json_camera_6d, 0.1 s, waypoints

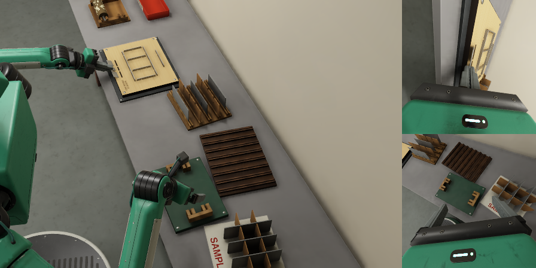R -49 150 1436, 33 11 94, 85 40 -35, 110. L -365 -262 2053, 78 12 61, 50 -71 -50, 1. Base. Camera 1399, 1 -67 -75
{"right": {"position": [-0.049, 0.150, 1.436], "rotation": [0.415, -0.909, -0.040, 0.847, 0.402, -0.347], "gripper": 0.110}, "left": {"position": [-0.365, -0.262, 2.053], "rotation": [-0.373, -0.695, 0.615, 0.497, -0.709, -0.500], "gripper": 0.001}, "base": [0.000, 0.000, 0.000]}

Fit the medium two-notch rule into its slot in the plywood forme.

{"right": {"position": [-0.050, 0.150, 1.435], "rotation": [0.415, -0.909, -0.036, 0.848, 0.401, -0.347], "gripper": 0.110}, "left": {"position": [-0.367, -0.264, 2.050], "rotation": [-0.372, -0.692, 0.619, 0.499, -0.711, -0.495], "gripper": 0.000}, "base": [0.000, 0.000, 0.000]}
